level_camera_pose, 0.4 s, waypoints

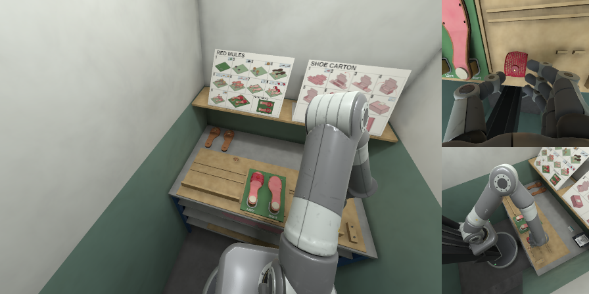R 452 803 332, -16 98 6, 91 18 -36, 40, tips 0 -32 176, 30 31 178, 0 31 178, -30 31 178. Base. Camera 1711, 0 73 68, 100 0 0
R613701333484598506591518464040t500500500i500500500m500500500r500500500 B500500500

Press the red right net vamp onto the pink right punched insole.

R612706333484598506591518464040m500499500r500501500
